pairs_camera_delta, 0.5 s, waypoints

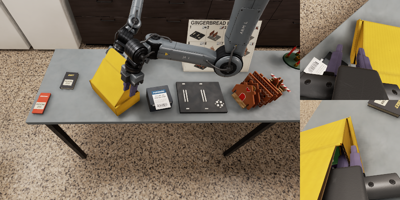R -240 -167 957, -55 78 30, -63 -63 47, 6. L -94 -42 786, -21 66 72, -67 -63 39, 33. Base. Camera 1678, 3 -55 -83

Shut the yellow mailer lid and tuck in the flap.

R: position x=+0 y=+1 z=+0 rotation rx=+0.0 ry=+0.0 rz=+0.1 grip=-6 | L: position x=-73 y=-3 z=+34 rotation rx=+8.7 ry=+8.5 rz=-5.4 grip=+61
